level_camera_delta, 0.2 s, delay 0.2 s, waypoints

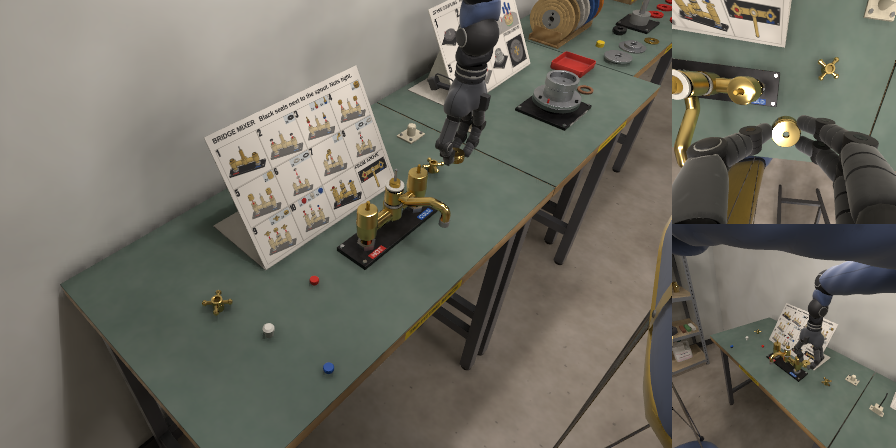R 260 685 957, -1 100 0, 65 0 76, 30, tips 0 -26 176, 15 26 178, -15 26 178. Camera 844, 0 69 73, 100 0 0

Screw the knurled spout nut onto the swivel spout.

R420456452500443500485t500511497i500491497m500491497
